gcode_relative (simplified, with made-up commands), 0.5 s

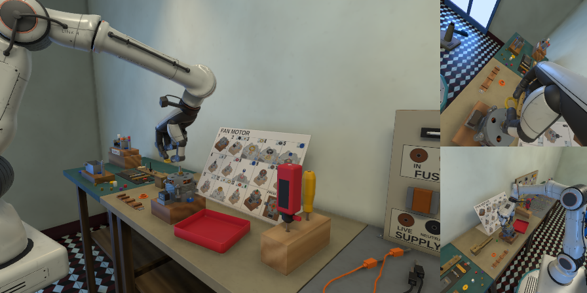R 523 -121 170, 1 4 -100, 21 98 4, 13, tips 25 41 154, 25 89 157, 9 62 94, -15 60 83, -31 57 76. Base. Camera -80 -742 366, 81 56 -17, 57 -82 -1

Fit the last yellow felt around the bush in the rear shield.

G91 G1 X6.1 Y-31.7 Z-26.7 A0.0 B0.0 C0.0 S0.0
